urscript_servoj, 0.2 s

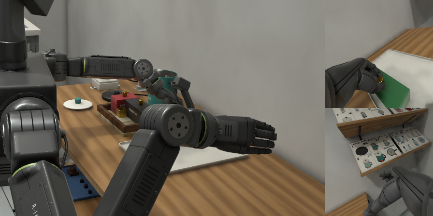R joints 0 61 39 135 -112 67 -95, 451 -323 348, 57 69 -45, 80 -58 13, 81, tips 13 -10 103, 18 89 104, 3 90 105, -11 90 102, -24 88 86. L joints 57 69 -59 77 103 -48 -7, 577 403 80, 0 -34 -94, -99 15 -5, 11, tips 13 -29 105, 18 -53 104, 2 -52 103, -8 -34 56, -18 -33 50. Torso joints 663. Base. Camera -1 -1164 724, 30 89 -34, 95 -31 5
servoj([0.0015, 1.0626, 0.6773, 2.3602, -1.9511, 1.1632, -1.6603]) # right
rq_move(0) # right
set_thumb([0.013, -0.010, 0.103]) # right
set_index([0.018, 0.089, 0.104]) # right
set_middle([0.003, 0.090, 0.105]) # right
set_ring([-0.011, 0.090, 0.102]) # right
set_little([-0.024, 0.088, 0.086]) # right
servoj([0.9861, 1.1990, -1.0340, 1.3426, 1.7986, -0.8414, -0.1254]) # left
rq_move(222) # left
set_thumb([0.013, -0.029, 0.105]) # left
set_index([0.018, -0.053, 0.104]) # left
set_middle([0.002, -0.052, 0.103]) # left
set_ring([-0.008, -0.034, 0.056]) # left
set_little([-0.018, -0.033, 0.050]) # left
set_torso([0.663])
set_base([0.000, 0.000, 0.0000])

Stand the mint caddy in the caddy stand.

servoj([0.0011, 1.0620, 0.6782, 2.3603, -1.9508, 1.1636, -1.6611]) # right
servoj([0.9984, 1.2034, -1.0308, 1.3509, 1.7930, -0.8544, -0.1126]) # left
rq_move(255) # left
set_thumb([0.013, -0.041, 0.101]) # left
set_index([0.018, -0.047, 0.102]) # left
set_middle([0.003, -0.047, 0.101]) # left
set_base([0.000, 0.000, -0.0003])
